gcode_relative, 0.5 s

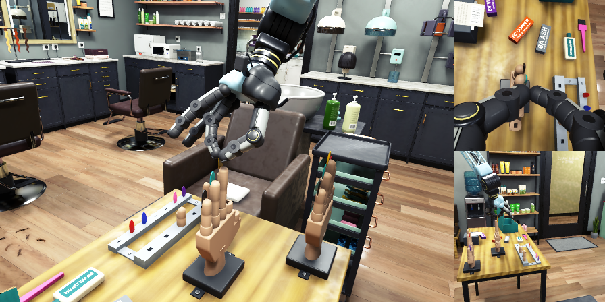R 658 16 285, 10 58 -81, 99 1 13, 0, tips 0 -10 175, 30 94 177, 0 9 177, -30 94 176. Base. Camera 377 466 493, 48 -80 -37, -85 -53 5

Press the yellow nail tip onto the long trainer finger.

G91 G1 X-0.6 Y0.2 Z-6.9
